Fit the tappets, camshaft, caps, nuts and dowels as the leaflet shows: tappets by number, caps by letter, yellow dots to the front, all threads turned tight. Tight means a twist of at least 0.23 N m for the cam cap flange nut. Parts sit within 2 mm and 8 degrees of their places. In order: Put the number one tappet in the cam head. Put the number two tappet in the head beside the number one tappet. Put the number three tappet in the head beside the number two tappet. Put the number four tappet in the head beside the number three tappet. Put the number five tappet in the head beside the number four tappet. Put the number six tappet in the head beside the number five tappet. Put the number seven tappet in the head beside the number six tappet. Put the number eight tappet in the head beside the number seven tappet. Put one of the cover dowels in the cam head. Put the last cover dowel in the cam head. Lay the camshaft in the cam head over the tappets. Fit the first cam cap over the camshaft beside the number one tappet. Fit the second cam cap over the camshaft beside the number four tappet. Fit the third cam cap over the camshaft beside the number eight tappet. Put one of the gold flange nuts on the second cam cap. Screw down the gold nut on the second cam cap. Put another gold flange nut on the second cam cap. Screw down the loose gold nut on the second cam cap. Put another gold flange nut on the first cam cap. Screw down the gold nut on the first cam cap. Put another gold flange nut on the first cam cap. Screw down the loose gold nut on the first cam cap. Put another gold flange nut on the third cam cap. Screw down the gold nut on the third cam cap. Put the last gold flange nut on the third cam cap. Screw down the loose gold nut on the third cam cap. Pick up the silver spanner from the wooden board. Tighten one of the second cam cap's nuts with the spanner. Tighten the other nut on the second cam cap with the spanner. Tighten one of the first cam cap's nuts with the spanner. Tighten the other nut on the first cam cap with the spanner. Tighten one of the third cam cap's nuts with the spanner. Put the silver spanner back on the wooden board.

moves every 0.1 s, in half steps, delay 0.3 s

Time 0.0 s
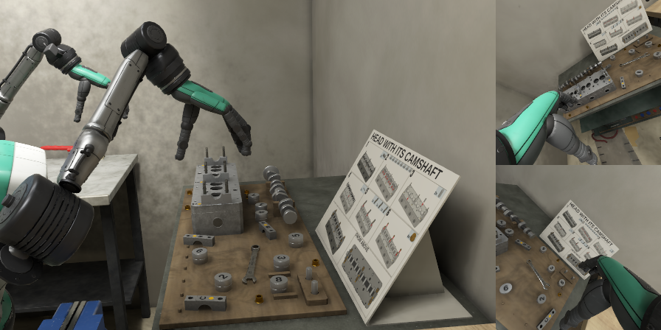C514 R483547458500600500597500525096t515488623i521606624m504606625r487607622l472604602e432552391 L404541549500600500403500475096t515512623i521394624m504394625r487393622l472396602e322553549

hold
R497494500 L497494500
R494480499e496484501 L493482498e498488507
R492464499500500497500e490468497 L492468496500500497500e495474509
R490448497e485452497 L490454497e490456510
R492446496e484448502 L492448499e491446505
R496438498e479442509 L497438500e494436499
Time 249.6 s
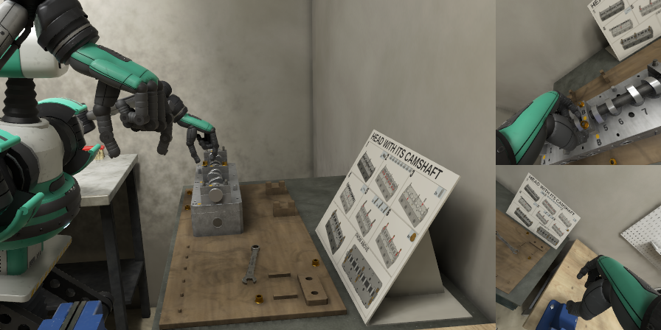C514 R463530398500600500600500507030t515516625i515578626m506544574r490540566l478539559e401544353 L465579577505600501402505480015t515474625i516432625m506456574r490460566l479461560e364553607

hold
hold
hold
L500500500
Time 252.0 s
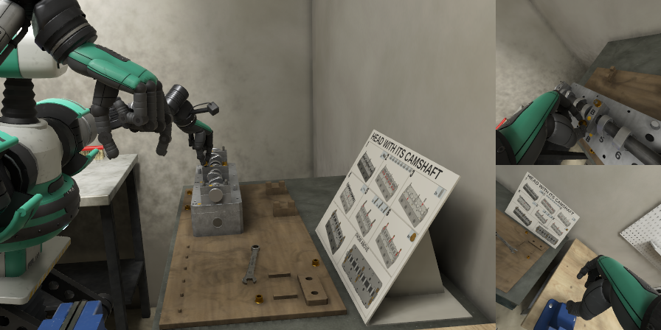C514 R463530397500600500600500507030t515516625i515578626m506544574r490540566l478539559e401544352 L466581577502600505462505408002t515465623i516440624m507456572r490460564l479461558e392548607

L497500502500608500500i501509497m500500497r500500497e372514498
L497500502499612498500t501490497m500500497r500500497l501499498
L498500501499612498500t500490497m500500497l500500498e395524483
L500498500499612498500i501509497m500500497r500500497l500500498
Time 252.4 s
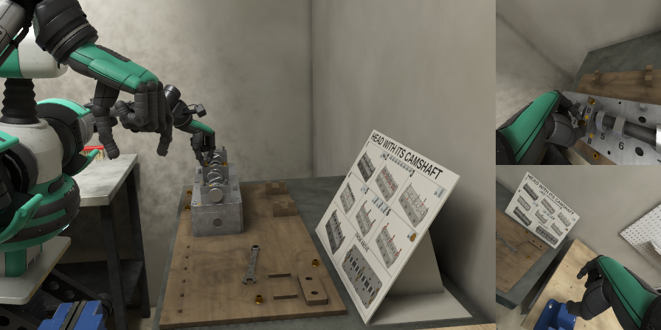C514 R463530397500600500600500507030t515516625i515578626m506544574r490540566l478539559e401544352 L466581577503600504424504435001t516464624i516441624m507456571r490460562l479460556e376550608

L501498502499612498500t499491497i502510497m500500497l500500498
L501498502498612497500m500500497r500499497l500499498
L501500502498612497500e526508508
L503500500499614498500m500500497l500499498
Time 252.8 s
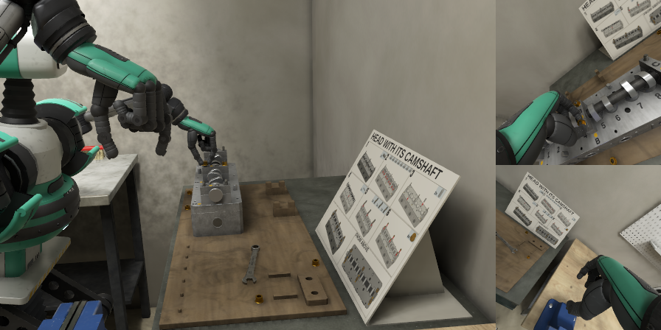C514 R463530397500600500600500507030t515516625i515578626m506544574r490540566l478539559e401544352 L465581577504600500400504507000t516464624i516440624m507456567r490460559l479460554e361553605

L503498500497614500500m500499498r499499499
L502500499497612500500
L503498498497612500500
L502498496500612500500i501509497r500499499
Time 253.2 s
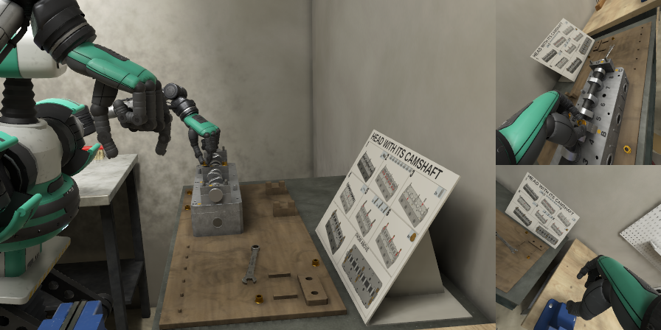C514 R463530397500600500600500507030t515516625i515578626m506544574r490540566l478539559e401544352 L466581577503600496441505581001t516464624i516441624m507455563r490458557l478458551e370553607

L502498496500612500500
L502498496501606502500
L502498496500570503500
L500498497500530503500
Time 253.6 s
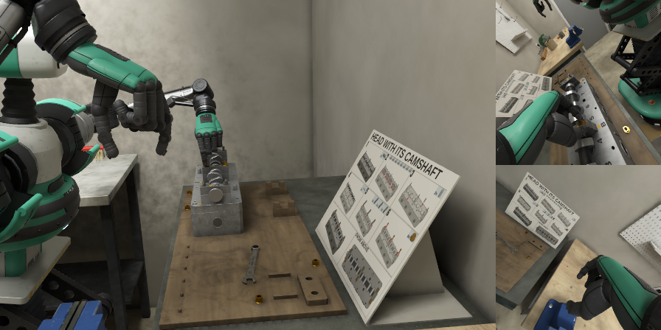C514 R463530397500600500600500507030t515516625i515578626m506544574r490540566l478539559e401544352 L466582577501600495505505600001t516465624i516441624m507455563r490458556l478458551e389548607

hold
hold
L500498497503450500500t499492497i501506498
L500496497501400502500t500497499i501502499
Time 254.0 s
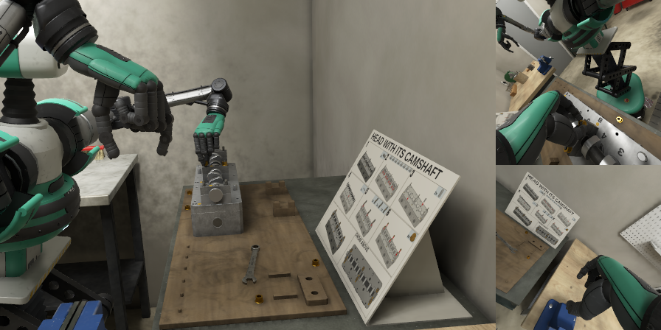C514 R463530397500600500600500507030t515516625i515578626m506544574r490540566l478539559e401544352 L466582577499600494536506593002t516465624i516442624m507455563r490457556l478458551e398547606

L496494498500374500500t500501500i500499500
L497496500500374500500i500498500e380522502
L497498500500372500500t501500500i499498500
L500500500500372500500t501500500e399524487
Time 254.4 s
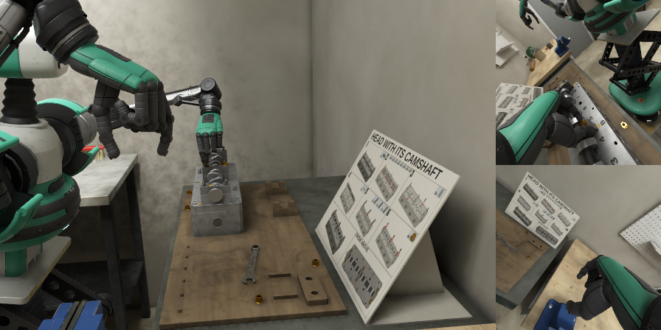C514 R463530397500600500600500507030t515516625i515578626m506544574r490540566l478539559e401544352 L466581577501600495482505598004t515467624i517441624m507455563r490457556l478458551e384549608

L499498498500378497500
L499498498500386497500t500501500r500500501e447512488
L499500498500390497500t500501500i500501500m500500501l500500501
L502498499502390499500m500500502r500501502
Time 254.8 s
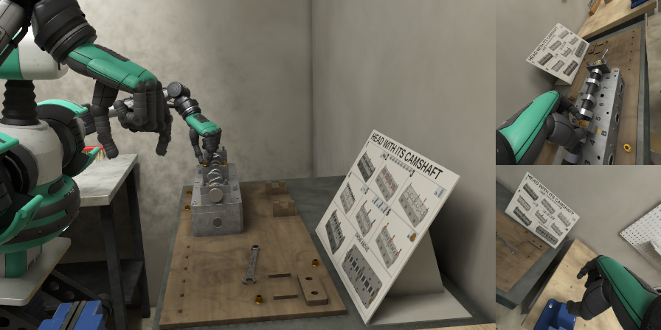C514 R463530397500600500600500507030t515516625i515578626m506544574r490540566l478539559e402544352 L466581577504600498413504549006t516468624i516439624m507455563r490457556l478458551e364553606

L500502497501388502500t500501500
L502500499501382502500i500501500l500501501
L501500502502378499500
L501498502503374500500
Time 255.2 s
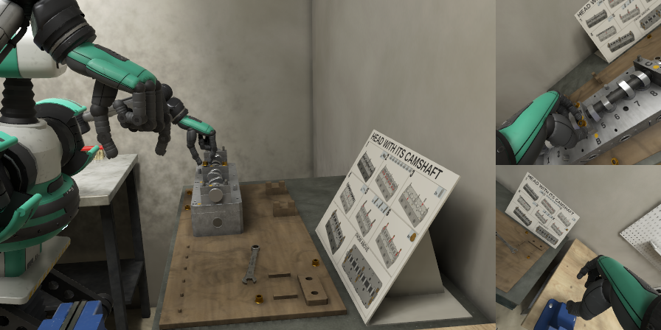C514 R463530397500600500600500507030t515516625i515578626m506544574r490540566l478539559e401544352 L465581577504600500403504476007t516469624i516439624m507455565r490458558l478458552e364552606

L500496500503388500500
L502496499504426502500m500501500e598490495
Re497500500 L500500497504462502500e551484494
Re497502500 L499500498502480503500e526472495
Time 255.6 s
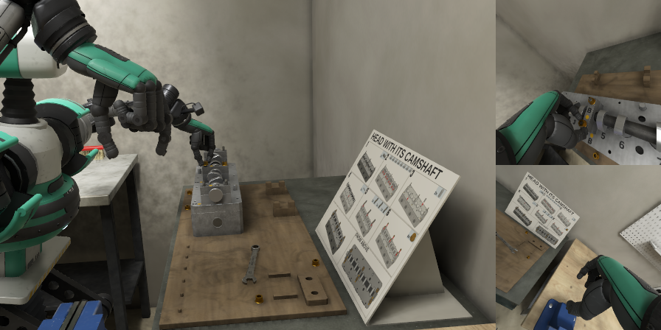C514 R463530397500600500600500507030t515516625i515578626m506544574r490540566l478539559e401544352 L466581577503600503452504412007t516469624i516439625m507455565r490459558l478459553e387549607

Re500502500 L497498500501482502500e516464495
Re500502500 L498498501501482502500e514464495
L501498502501482502500e512466493
L500500500500482500500i500502500e512472493
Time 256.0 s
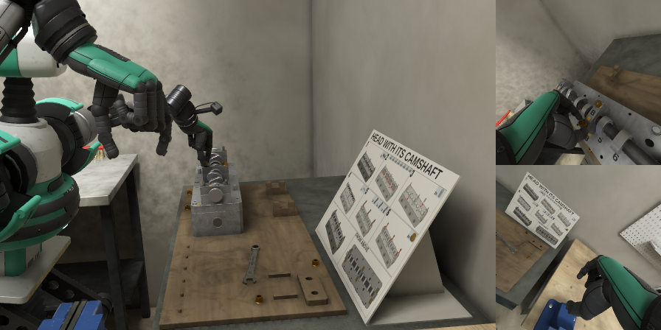C514 R463530397500600500600500507030t515516625i515578626m506544574r490540566l478539559e401544352 L466581577502600504472505404007t516469624i516439625m507456565r490459558l478459553e394544606

L500498500500482500500i500501500e512472493
L498498501500482500500
L498498501500482500500e513472490
Re498500501 L500500500500482500500m500500502r500500501l501500501
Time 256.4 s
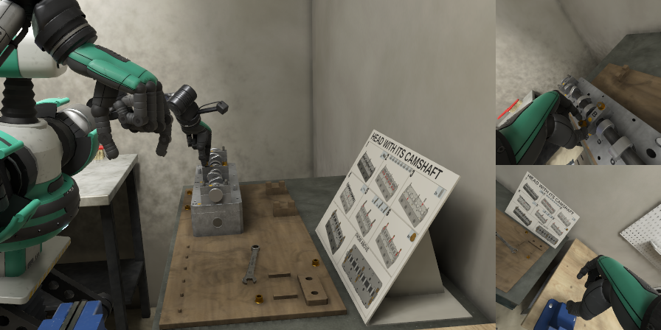C514 R463530397500600500600500507030t515516625i515578626m506544574r490540566l478539559e402544352 L466581577501600505485505401006t516469624i516439625m507456565r490459558l478459553e397538605

L500498500500482500500i500499500r500500502e514474489
L500500500500484500500t500501500i500498500m499500504r500500503l501501504
L500500500500484500500t499501500m499499504r500500503e511480491
Li499498500m500499504r500500503l500501504
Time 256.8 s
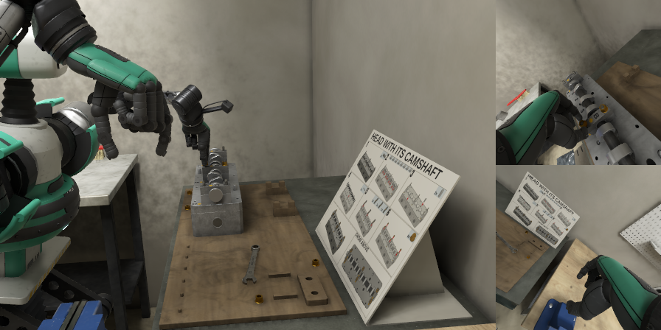C514 R463530397500600500600500507030t515516625i515578626m506544574r490540566l478539559e401544352 L466581577500600505499505400007t516469624i516439625m507456566r490459560l478459554e399533603

Lm500499503
Lm500500502r500500502
Lm500500502r500500502l501500502
Lt500498500i500501500m500501503r500501503
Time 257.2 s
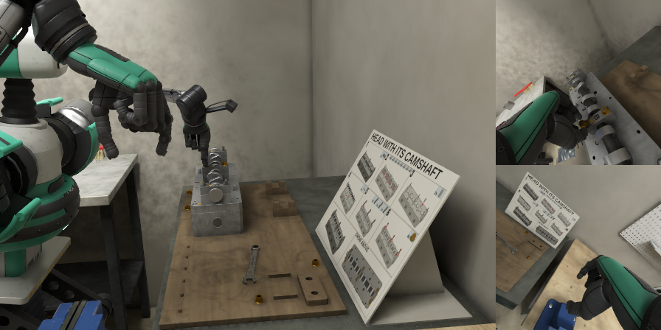C514 R463530397500600500600500507030t515516625i515578626m506544574r490540566l478539559e402544352 L466581577500600505504505400009t515470624i515436625m506456571r490459564l478461558e401530602

L500502500t500496500i501503500r500501502
hold
L500502500500498500500t500496500i500503500
L500502500500506500500t500497500i500503500
L499502498498550501500t500501500i500503500e465548520
L498502501498596501500t499500500i500500501
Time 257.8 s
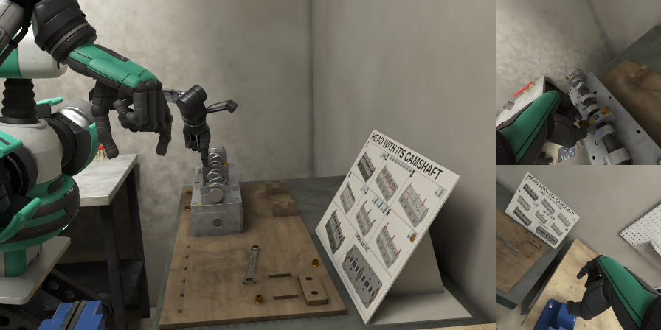C514 R463530397500600500600500507030t515516625i515578626m506544574r490540566l478539559e402544352 L466581577500600505504505400004t515467624i516439625m507457574r490460566l479461560e401530602

L497502502500620500500t500495499i500504499m500500499r500500499l500500499
L497500502500626497500t501490497i501509497m500500497r500500497l500500497
L497498500500628497500t501487496i502512496
L498498501500628497500i502512496m500500497r500500497l501500497
